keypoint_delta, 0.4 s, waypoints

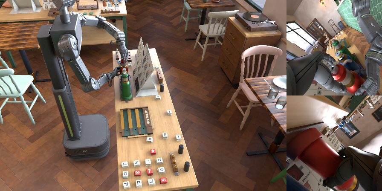R -171 1201 1669, 99 0 11, -11 0 99, 64, tips 13 1 104, 17 77 105, 4 78 105, -11 79 102, -24 78 91. L -173 1076 1671, 5 99 -15, -36 15 92, 70, tips 13 2 105, 20 -81 106, 6 -80 105, -9 -34 55, -18 -33 49. Base. Camera 1312, 0 66 75, 100 1 0

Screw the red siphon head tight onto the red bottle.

R500500500498500514502499485t501535496i499482500m500492500r500494500l501496501 L495482524518507459517470459t500500500i500500500m500500500r500500500l500500500
